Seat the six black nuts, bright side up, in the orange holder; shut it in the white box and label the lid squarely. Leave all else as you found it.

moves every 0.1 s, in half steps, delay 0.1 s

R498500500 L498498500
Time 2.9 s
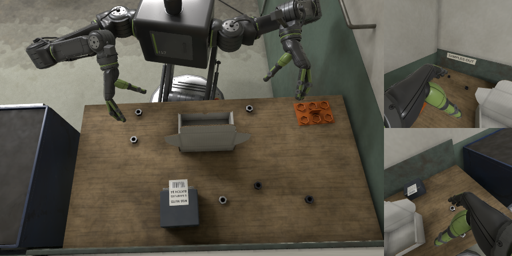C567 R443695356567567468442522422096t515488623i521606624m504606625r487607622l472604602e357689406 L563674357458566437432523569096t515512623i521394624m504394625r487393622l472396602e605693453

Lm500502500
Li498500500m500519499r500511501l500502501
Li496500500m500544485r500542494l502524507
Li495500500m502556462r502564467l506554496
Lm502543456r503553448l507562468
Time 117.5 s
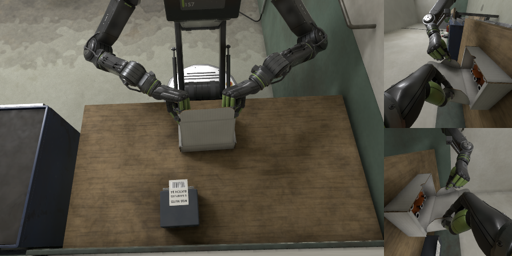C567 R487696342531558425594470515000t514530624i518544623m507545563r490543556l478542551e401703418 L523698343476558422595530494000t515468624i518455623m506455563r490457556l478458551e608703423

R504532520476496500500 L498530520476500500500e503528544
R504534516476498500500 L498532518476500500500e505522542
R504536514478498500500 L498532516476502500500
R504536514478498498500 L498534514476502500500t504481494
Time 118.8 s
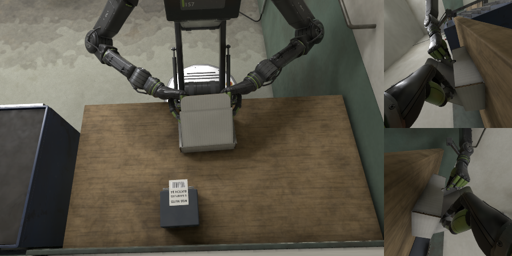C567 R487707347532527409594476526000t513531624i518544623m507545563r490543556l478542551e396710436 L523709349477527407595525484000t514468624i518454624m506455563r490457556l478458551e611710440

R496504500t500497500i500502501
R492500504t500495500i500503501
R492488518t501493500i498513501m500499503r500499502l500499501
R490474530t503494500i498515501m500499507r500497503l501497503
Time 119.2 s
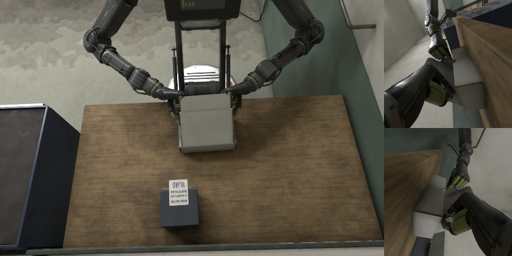C567 R486708347532527409593476526004t512527625i518547624m507545563r490543556l478542551e395708436 L523709348477527407595525484000t514468624i518454623m506455563r490457556l478458551e611710440

R479472532t503497499m500498507r500498506l500498505
R468478525t503501499m500500505r500499504l500499503
R456480513t501505500m500501503r500500503l500500502
R450476503t500508500m500500502r500500502l500501503 Lt507483495
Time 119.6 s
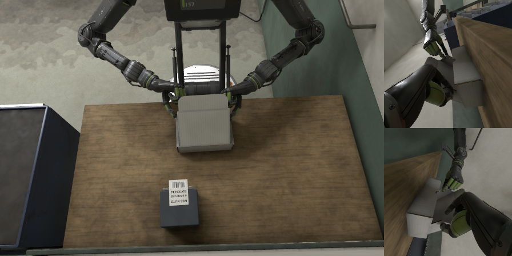C567 R482703353533528410593476526015t515522624i516561625m507543570r490540561l478539555e389704440 L522709348477527407595525483000t514467623i518455623m506455563r490457556l478458551e611710440

R462460495502500498500t500508500m500500502r500500502
R482446492506502498500t499496500i499510500m499500502r500500502
R494448492516506494500t500482500i500522500m499500502r500500502l501500501
R496462494530508488500t499469500i499532500r500500502
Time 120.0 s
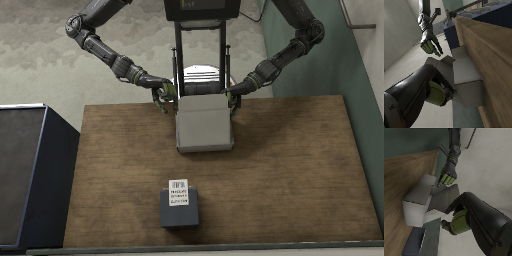C567 R474695353533529410593474526010t515529624i516563625m507544573r490540563l478540558e382695441 L522709348477527407595525483000t514467624i518454623m506455563r490457556l478458551e611709440

R496476496542512485500t500467500i500534499m500500501r500500502
R500482496548514483500t500476499i500531497l500499501
R502486494550514483500i501524494
R504488490552516483500i500518493
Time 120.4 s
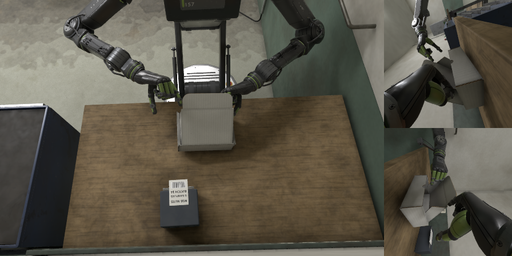C567 R473690352531551420591460510062t515493624i515596626m506544574r490540566l479540559e383694436 L523709348477527407595525484000t515468624i518454624m506455563r490457556l478458551e611709440

R506488488550520487500t500499500i500515494
R510488486548524489500
R514488482548528493500i500507497
R516488480546530497500i501502499
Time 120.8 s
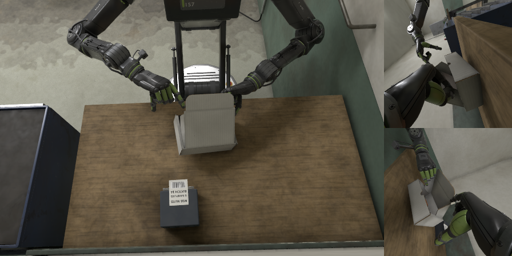C567 R474689350528575440586453480073t515489623i515609622m506544574r490540566l479539559e388695427 L523709348477527407596525484000t516468624i518454624m506455563r490457556l478458551e611710440

R518484476544532501500i500499500
R520484474544534503500i499496502
R520484474546536503500i499495502
R520486474544536503500i499494502
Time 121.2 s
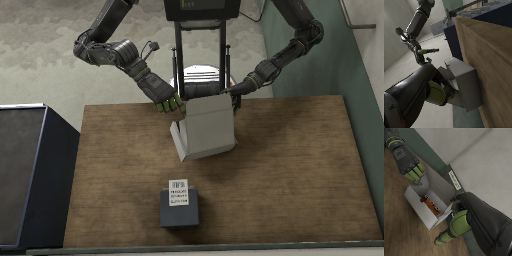C567 R477687346517592464577465447072t515489623i516607623m506544574r490540566l479539559e398692411 L522709348477527407595525484000t516467624i517453624m506455563r490457556l478458551e610710440

R520488474544534505500i499495501
R518490474542534505500i498497501
R518494476540532503500i497499500 L500502508500502500500
R516498478538530501500i498502499
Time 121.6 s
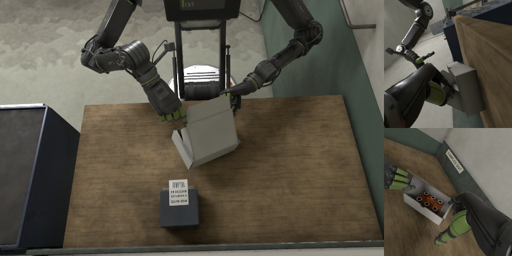C567 R480685342509599494561489422066t515489623i517596626m506544574r490540566l479539559e410685397 L522709347478527406596525484000t515468624i517450625m506455563r490457556l478458551e610710440

R514500480534528501500i498505498 Lt505484495i504520491
R514502482530524500500i499507498
R516506486526522498500i500509498
R514510488524520496500
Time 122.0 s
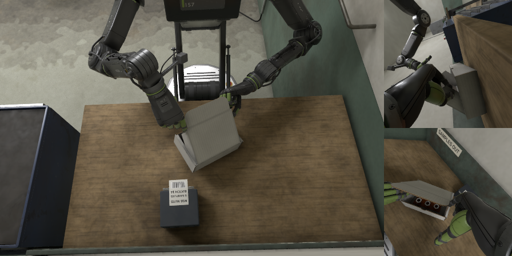C567 R483685338510598518544512411063t515489623i514591626m506544574r490540566l479539559e420679390 L522709348478527406596524485001t514468624i517449625m506455563r490457556l478458551e609711441

R512514490520516494500i502506499 Lt507482494i504520490
R512516492518514494500i502503500
R512516494516514494500i503501501
R514518496516514494500i503499501
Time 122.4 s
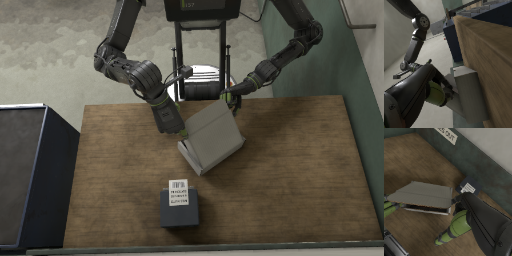C567 R486687335517593532531526409067t515489623i513599625m506544574r490540566l479539559e425678388 L523709348478527406596524484001t513469624i517451625m506455563r490457556l478458551e610711441

R514518496516512492500i504498501
R514518496516512492500i504499501
R512518498516512492500i504498501 Lt504481494i503514494
R508518496514512494500i500505499 Lt502483494i502510495
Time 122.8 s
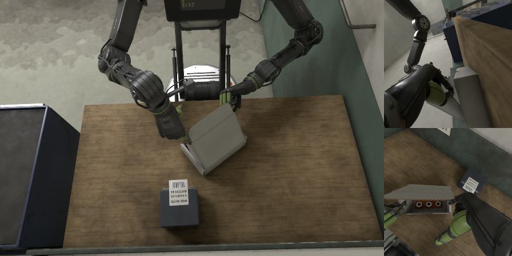C567 R489690334525588541522536409067t515489623i516598626m506544574r490540566l479539559e428679387 L522710348477528407596525484000t515466623i518458622m506455563r490457556l478458551e610710441

R506516494514514494500i498507498 Lt501496501i499492503m500501511r500503510l501503509
R506514494514516492500
R506514496514514492500 Lt503496501i499493502
R504508498510508496500 Lt502494500r500500503
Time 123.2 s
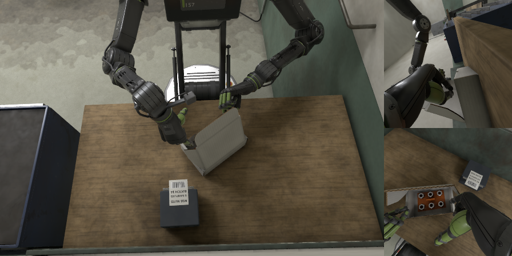C567 R491694333534581548515545412070t515489623i516604624m506544574r490540566l479539559e431680387 L522710348477527407595525484000t513464624i517452625m506457571r490460563l479461557e611710440

Lt501494500m500500501
Lt501492498i501507498m500500499r500500499l500499499
R498498502500500500500 Lt502489496i502513496m500500497r500500497l501500497
R500504500506506498500 Lt501496498i501506498l501500497
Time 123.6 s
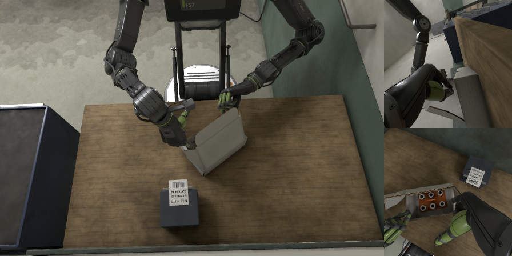C567 R492695332537578550513549414070t515489623i515604624m506544574r490540566l479539559e432680386 L522710348477527407595525484000t514460625i517448626m506456574r490460566l479461560e611710440

R506514496512516494500 Lm500500497r500500497l501500497
R508520494516518492500 Li500503499m500500497r500500497
R508518496516516492500 Lm500500497r500499498l500499498
R506514496516516494500
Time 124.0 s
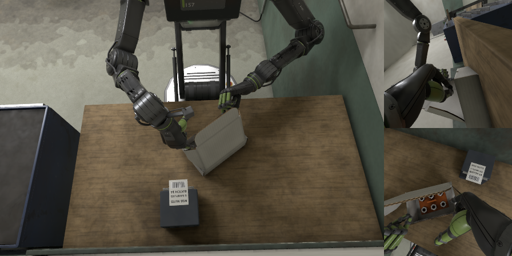C567 R493698331544572553507556417070t515489623i515604624m506544574r490540566l479539559e434681386 L522710348477527407595525484000t514461624i517450625m506456570r490460562l479461556e611710440

R506514496516516494500e500492498 Lt501496499r500499499l500499499
R506512496512514494500i500501500e496492498
R502508496508510496500 Li501503499
R502504500506506498500
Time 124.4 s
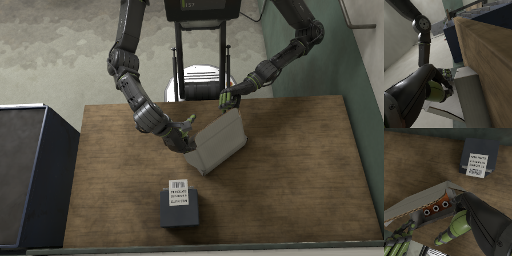C567 R495701330554564555501565424070t515489623i515604624m506544574r490540566l479539559e435681386 L522710348477527407595525484000t514461624i517450625m506456568r490459560l479460555e611710440

hold
hold
R498496504t500502500i500499500
R494494510t500515501i500488501 L496490504
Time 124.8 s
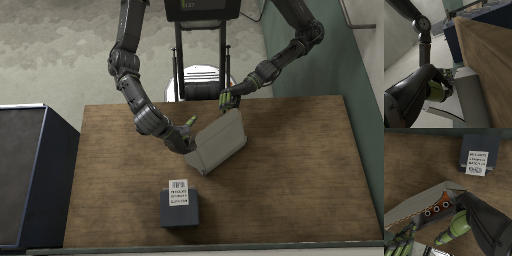C567 R496701330556562555499567426070t515489623i515604624m506544574r490540566l479539559e435681386 L522710348477527407595525484000t514461624i517449625m506456568r490459560l479460555e611710440

R488492516t500515501i500488501 L496482508
R480488524t500513501i500491500 L494472512502500502500
R478484530t500511500i500492499 L492466516506498506500t501497498i500503499
R480486530496496498500t500512500i500490500 L496462516512496516500t501503500i500496501m500500502r500500501l500500501
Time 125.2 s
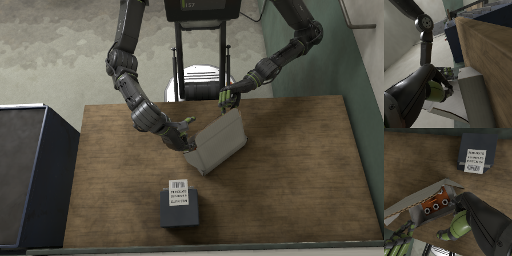C567 R493700333556562555499567426049t515504625i515591626m506544574r490540566l479539559e432682387 L522706349476528407595526484000t514461624i517449625m506456568r490459560l479460555e610711441

R484490524492492498500t500511500i500489500 L504460516520494524500t501514500i499484501m500500504r500501503l501501503
R488496514488488498500t500510500i500488500 L510462514527492532500t501520500i498474501m500500506r500502504l501502503
R494500504484484496500t500509500i500489500 L512462514531490537500t500518500i498479499l501501503
R498506498482482496500t500504500i500497500 L512462514531488539500r500500502l500500502
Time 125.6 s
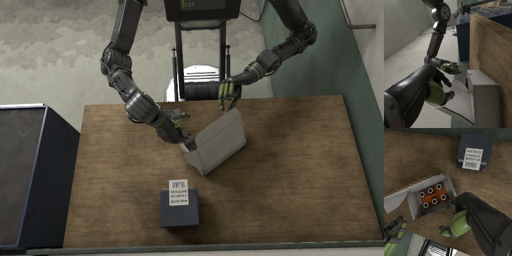C567 R490698337554565554504563422030t515516625i515579626m506544574r490540566l479539559e427685390 L522699353475537410590543493010t515471624i516436627m506457572r490460563l479461557e606715444

R502508496480480496500t500503499i500495499m500500499r500500499 L514462514529488538500t500504500
R502508496478480496500t500503500i499496500m500499500r499500500 L518458510529490540500r500499501l500500501e458530515
R502506496478480496500t500503499i500495499m500499500 L524454504525490540500e460524507
R502508496478480496500t501508498i501491498m500500498r500500498l500501498 L526454498517492534500r500500501e472516502
